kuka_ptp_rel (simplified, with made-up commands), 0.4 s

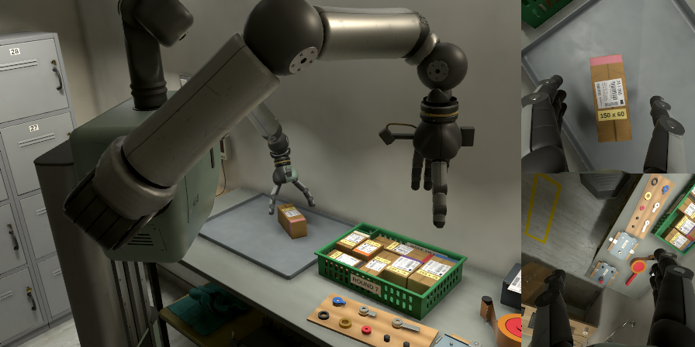R joints 134 0 -122 76 -71 50 72, 560 -1 477, 0 0 -100, 0 100 0, 126, tips 0 -75 145, 23 74 147, 0 74 147, -23 74 147. L joints 4 94 -80 56 -2 60 108, 195 743 94, 21 -38 -90, -95 -29 -10, 126, tips 0 75 145, 23 -73 147, 0 -71 147, -23 -73 146. Torso joints 873. Base. Camera 430 -842 869, -19 91 -37, 98 18 -7

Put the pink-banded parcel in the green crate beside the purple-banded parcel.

L: PTP_REL {A1 -4.17, A2 4.09, A3 4.44, A4 6.89, A5 -2.91, A6 -6.61, A7 -13.86}
L: SET_thumb({thumb_x 0.0, thumb_y 17.1, thumb_z -10.9})
L: SET_index({index_x 0.0, index_y -14.3, index_z -9.1})
L: SET_middle({middle_x 0.0, middle_y -13.5, middle_z -8.9})
L: SET_ring({ring_x 0.0, ring_y -14.5, ring_z -9.2})
